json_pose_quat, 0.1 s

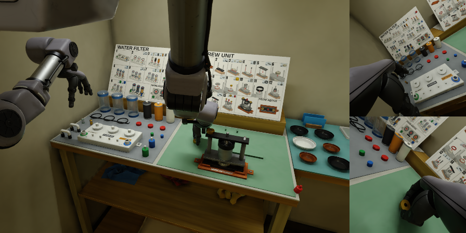R 564 -217 16, 0 0 -100, 98 20 0, 18, tips 15 30 124, 22 65 125, 5 61 125, -12 43 56, -28 40 51. L 436 224 236, 0 0 -100, -100 0 0, 96, tips 15 12 123, 26 -105 124, 5 -106 125, -16 -106 122, -40 -102 103. Base. Camera -264 -261 569, 87 15 -47, 18 -98 1
{"right": {"position": [0.564, -0.217, 0.016], "rotation": [0.001, -0.634, -0.774, 0.002], "gripper": 0.018, "thumb": [0.015, 0.030, 0.124], "index": [0.022, 0.065, 0.125], "middle": [0.005, 0.061, 0.125], "ring": [-0.012, 0.043, 0.056], "little": [-0.028, 0.040, 0.051]}, "left": {"position": [0.436, 0.224, 0.236], "rotation": [0.000, -0.707, 0.707, 0.000], "gripper": 0.096, "thumb": [0.015, 0.012, 0.123], "index": [0.026, -0.105, 0.124], "middle": [0.005, -0.106, 0.125], "ring": [-0.016, -0.106, 0.122], "little": [-0.040, -0.102, 0.103]}, "base": [0.000, 0.000, 0.000]}

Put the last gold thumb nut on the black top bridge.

{"right": {"position": [0.558, -0.225, 0.041], "rotation": [0.000, -0.612, -0.790, 0.001], "gripper": 0.003, "thumb": [0.017, 0.048, 0.118], "index": [0.021, 0.054, 0.122], "middle": [0.005, 0.053, 0.122], "ring": [-0.012, 0.042, 0.056]}, "left": {"position": [0.436, 0.224, 0.235]}}
